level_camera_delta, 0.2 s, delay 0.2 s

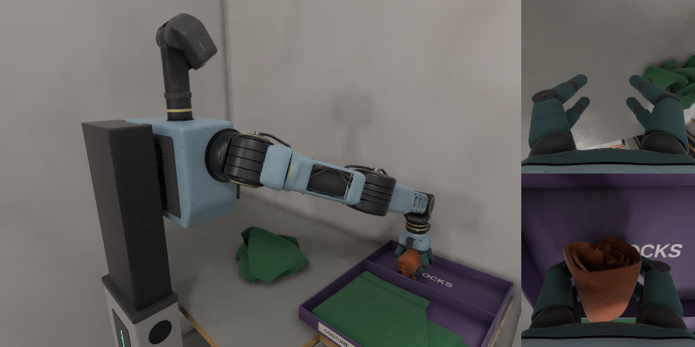R 461 551 821, 4 100 3, 66 0 -75, 22, tips 18 -20 131, 19 19 131, -19 18 131, -19 -18 131. L -145 438 1192, 19 97 -18, 69 -26 -67, 56, tips 18 36 131, 19 -36 131, -19 -36 131, -19 36 131. Base. Camera 574, -1 27 96, 100 3 0

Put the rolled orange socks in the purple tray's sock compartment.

R500499499500500500503t500498500i500503500m500503501r500498500 L500500500500500500501t500500500i500500500m500500500 B500500500
